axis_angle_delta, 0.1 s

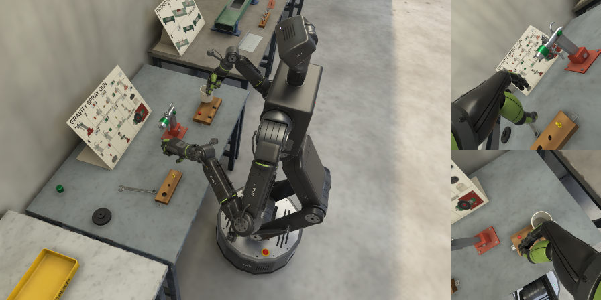R 421 -223 934, 5 71 -71, 57 -60 -56, 0, tips 16 41 124, 24 49 125, 6 55 126, -10 42 58, -22 41 52. L 434 206 928, 43 0 -90, -84 36 -40, 62, tips 15 -8 124, 24 -85 126, 7 -86 125, -10 -40 66, -21 -39 60. Base. Camera 0 1000 2042, 16 -62 -77, -95 -31 6

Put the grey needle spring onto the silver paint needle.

right position: 2.2 2.2 0.3; rotation: 1.00 0.05 0.05 9.8; thumb: 0.0 0.6 -0.2; index: -0.1 -0.2 -0.1; middle: 0.0 -0.6 -0.3; ring: 0.0 0.0 0.0; little: 0.0 0.0 0.0
left position: -0.1 0.1 -0.3; rotation: 0.09 -0.11 0.99 0.9; gripper: 6.2; thumb: 0.0 0.0 0.0; middle: 0.0 0.0 0.0; ring: 0.0 0.0 0.0; little: 0.0 0.0 0.0
base: 0.0 0.0 0.0
